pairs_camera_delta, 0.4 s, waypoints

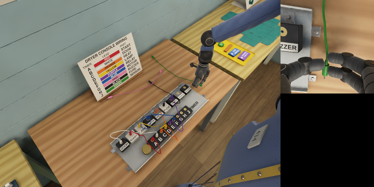R 407 -67 1283, 8 62 78, 67 -61 42, 4, tips 0 -16 158, 15 9 160, -15 12 160. Base. Camera 1031, -2 -60 -80

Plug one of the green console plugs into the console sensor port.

position x=+21 y=-75 z=-30 rotation rx=-6.4 ry=+13.8 rz=+19.8 grip=-4 thumb thumb_x=+0 thumb_y=+3 thumb_z=-1 index index_x=+0 index_y=-1 index_z=-1 middle middle_x=+0 middle_y=-3 middle_z=-2 | base forward=+0 left=+0 turn_left=+0.0
